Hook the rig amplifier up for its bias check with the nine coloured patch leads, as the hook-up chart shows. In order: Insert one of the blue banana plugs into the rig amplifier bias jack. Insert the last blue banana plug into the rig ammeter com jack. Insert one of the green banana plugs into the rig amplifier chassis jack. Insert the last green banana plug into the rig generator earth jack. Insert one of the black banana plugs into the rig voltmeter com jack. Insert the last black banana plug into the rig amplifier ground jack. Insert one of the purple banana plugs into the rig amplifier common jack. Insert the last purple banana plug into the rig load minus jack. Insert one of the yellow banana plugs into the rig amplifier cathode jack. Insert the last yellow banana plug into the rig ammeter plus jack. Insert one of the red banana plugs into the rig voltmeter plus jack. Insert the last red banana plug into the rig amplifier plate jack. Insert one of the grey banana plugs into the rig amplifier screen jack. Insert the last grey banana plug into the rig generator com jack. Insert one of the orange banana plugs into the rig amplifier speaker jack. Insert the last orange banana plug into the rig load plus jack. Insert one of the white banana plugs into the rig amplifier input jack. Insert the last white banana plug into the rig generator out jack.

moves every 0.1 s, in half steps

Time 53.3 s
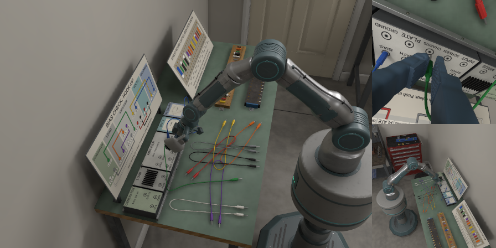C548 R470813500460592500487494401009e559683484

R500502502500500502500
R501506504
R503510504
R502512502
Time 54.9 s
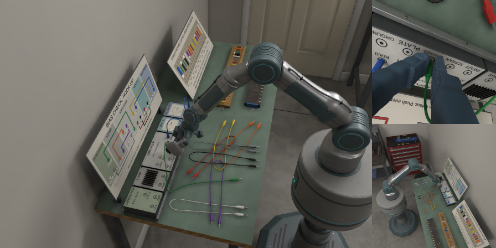C548 R470819501459591501486495401009e556687485

hold
hold
R502514498
R500524498
R500528498
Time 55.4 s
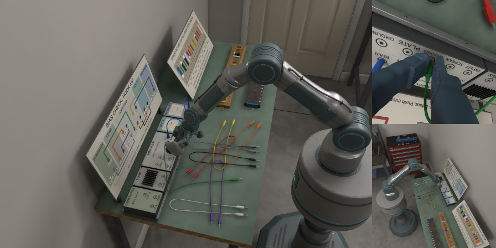C548 R470819501458591501486495401009e556687485

R502526498
R504514497
R506502497
R508500497
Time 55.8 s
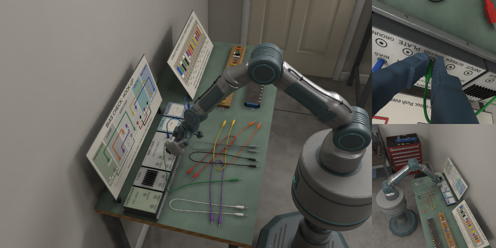C548 R470819501458591501486495401009e556687485

hold
hold
hold
R502500498500500500510
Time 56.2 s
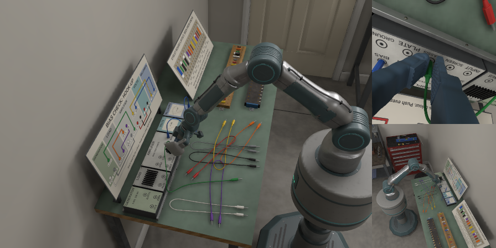C548 R470819501459591501486495401009e556687485

R502500498500500500506
hold
hold
hold
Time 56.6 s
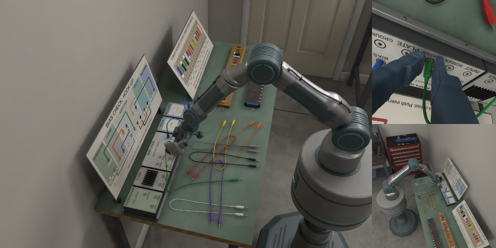C548 R470820501459591501486495401015e556687485

hold
R502498500500500498500
R500494498498498486500
R500490498500498474500
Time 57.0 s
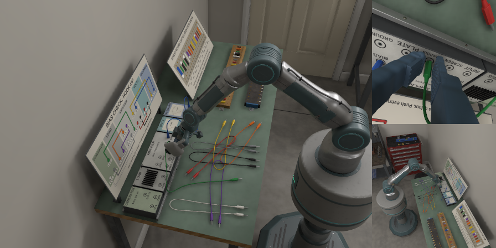C548 R470819501462592500487495401015e556687485

R498488502503500465500
R501488504503500465500
R501490504501500469500
R500490502501500478500
